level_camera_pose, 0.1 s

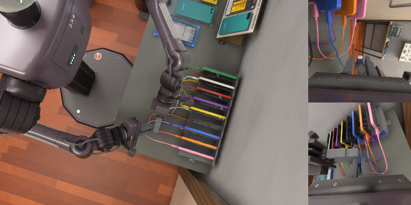R -20 1177 24, 77 60 21, -24 58 -78, 8. L 6 1173 28, -25 57 -78, -17 -82 -55, 28. Base. Camera 1334, 0 99 10, 100 0 0
R495794256577560521476558422008 L501793257475557422483418445028 B500500500

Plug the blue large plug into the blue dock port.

R495794256577560521476558422000 L502793258475557422483418445028
